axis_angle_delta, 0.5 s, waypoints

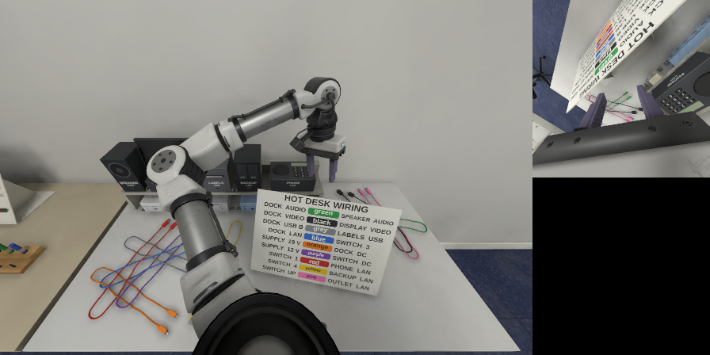R 644 -164 321, -14 -18 -97, 64 73 -23, 55. Base. Head 0 43. Camera 253 0 674, 73 0 -68, 0 -100 0

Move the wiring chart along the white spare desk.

position: -1.3 -1.8 -1.0; rotation: -0.12 0.26 -0.96 49.1; gripper: 4.6
base: 0.0 0.0 0.0
